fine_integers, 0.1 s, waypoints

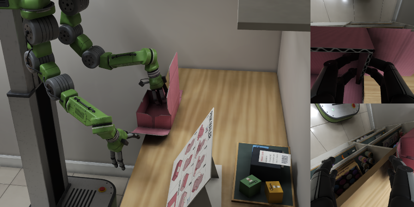R 436 -310 861, 20 53 -82, 28 77 57, 126, tips 18 -74 147, 18 72 147, -18 74 147, -18 -74 147. L 525 107 877, 29 -1 -96, 3 100 0, 0, tips 18 0 140, 18 -14 140, -18 -5 141, -18 10 143. Base. Camera 863 -1796 1931, -17 86 -48, 98 18 -3
43608,-31040,86062,5095,28524,8902,12610,1831,-7355,14681,1842,7238,14688,-1842,7373,14689,-1842,-7425,14655,52535,10714,87700,395,28512,-90,0,1820,12,13974,1842,-1358,14028,-1842,-450,14051,-1842,972,14308,0,0,0

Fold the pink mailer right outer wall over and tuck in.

43960,-29711,89355,4885,29064,7966,12610,1831,-7351,14683,1842,7435,14665,-1842,7455,14616,-1842,-7368,14716,52334,10660,86378,379,28498,0,0,1831,-559,13793,1842,-886,14074,-1842,604,13485,-1842,-283,13720,-13,-1,3
